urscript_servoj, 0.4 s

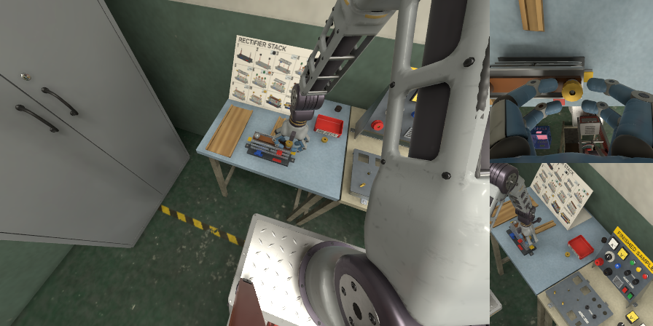R joints -21 42 121 -1 17 113, 627 165 915, 0 0 -100, -3 -100 0, 39, tips 19 -25 130, 18 29 130, -18 23 130, -18 -23 130. Torso joints 548. Camera 187 210 1502, 46 15 -88, 31 -95 0
servoj([-0.3652, 0.7415, 2.1086, -0.0100, 0.2901, 1.9787])
rq_move(177)
set_thumb([0.019, -0.025, 0.130])
set_index([0.018, 0.029, 0.130])
set_middle([-0.018, 0.023, 0.130])
set_ring([-0.018, -0.023, 0.130])
set_torso([0.548])

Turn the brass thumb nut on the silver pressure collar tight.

servoj([-0.3557, 0.7473, 2.0903, -0.0034, 0.3009, 1.0240])
rq_move(188)
set_thumb([0.018, -0.024, 0.130])
set_index([0.018, 0.025, 0.131])
set_middle([-0.018, 0.024, 0.131])
set_ring([-0.018, -0.024, 0.130])
